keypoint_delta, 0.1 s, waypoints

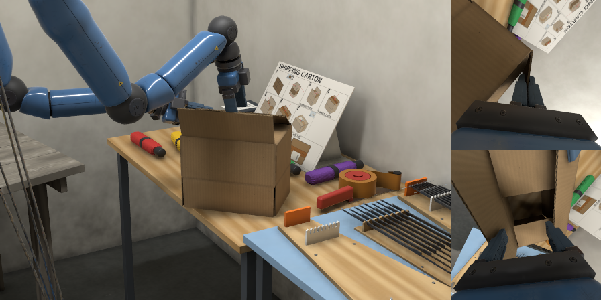R 32 536 1789, 17 97 16, 24 -20 95, 79. L -51 582 1923, 95 25 20, 13 -87 49, 7. Base. Camera 821, 0 34 94, 100 0 0

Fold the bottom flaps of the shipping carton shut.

R516517548486499488490505498 L500502503499506497501494504 B500500500
